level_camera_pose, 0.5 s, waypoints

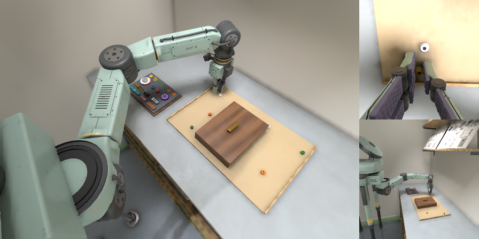R 147 558 563, 0 100 0, -73 0 -68, 10. Base. Camera 587, -3 81 58, 100 3 0
R537639391500600500427500432010 B500500500

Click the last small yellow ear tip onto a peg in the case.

R527631394500600500438500422000
